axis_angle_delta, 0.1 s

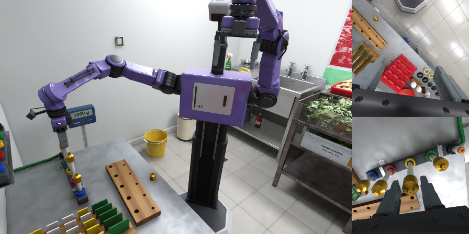R 524 -557 206, -1 0 -100, -71 -70 0, 39. L 459 73 581, 0 0 -100, 0 100 0, 94. Base. Camera 1106 77 704, -87 -23 -44, -28 96 4

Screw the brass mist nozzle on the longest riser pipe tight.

right position: 0.0 0.1 0.0; gripper: 2.2
left position: 0.0 0.0 0.0
base: 0.0 0.0 0.0
